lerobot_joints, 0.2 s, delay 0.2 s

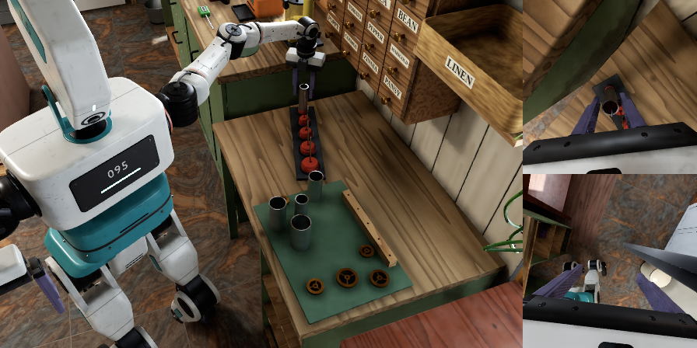R joints -2 123 34 117 -46 99 -125, 300 -310 397, -1 0 -100, -22 -97 0, 128. L joints 86 117 -107 42 -74 77 -142, -22 819 106, 0 1 -100, 91 41 0, 47. Torso joints 315. Base. Camera 852 -265 1128, -49 48 -72, 71 70 -2
{"right_j1.pos": -1.7, "right_j2.pos": 122.8, "right_j3.pos": 34.3, "right_j4.pos": 117.4, "right_j5.pos": -45.7, "right_j6.pos": 98.8, "right_j7.pos": -125.3, "right_grip.pos": 100, "left_j1.pos": 85.9, "left_j2.pos": 116.5, "left_j3.pos": -106.9, "left_j4.pos": 42.2, "left_j5.pos": -73.6, "left_j6.pos": 77.5, "left_j7.pos": -141.9, "left_grip.pos": 37, "t1.pos": 315.2, "forward.pos": 0.0, "left.pos": 0.0, "turn_left.pos": 0.0}

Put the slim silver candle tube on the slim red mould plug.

{"right_j1.pos": -1.7, "right_j2.pos": 122.8, "right_j3.pos": 34.3, "right_j4.pos": 117.4, "right_j5.pos": -45.7, "right_j6.pos": 98.8, "right_j7.pos": -125.3, "right_grip.pos": 100, "left_j1.pos": 74.0, "left_j2.pos": 120.6, "left_j3.pos": -91.3, "left_j4.pos": 48.9, "left_j5.pos": -74.3, "left_j6.pos": 83.8, "left_j7.pos": -138.7, "left_grip.pos": 41, "t1.pos": 315.3, "forward.pos": -0.2, "left.pos": 0.0, "turn_left.pos": 0.0}
